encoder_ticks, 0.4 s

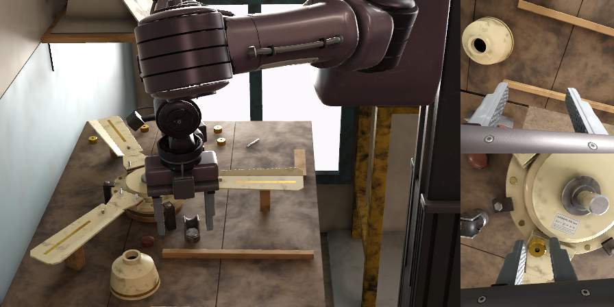R joints 97 18 -126 109 -56 -4 -29, 376 -71 78, 0 -1 -100, 45 -89 1, 28. L joints 105 45 -124 128 -65 -6 -91, 346 170 142, 0 -1 -100, -98 -18 0, 67. Torso joints 800. Base. Camera 196 1172 861, 6 -86 -50, -100 -5 -3
3153,2257,610,3293,1413,1997,1714,28,3245,2556,635,3507,1314,1982,1017,67,800,0,0,2048

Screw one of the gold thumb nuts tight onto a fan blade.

3158,2259,604,3297,1424,1996,1172,28,3245,2556,635,3507,1314,1982,1017,67,800,0,0,2048
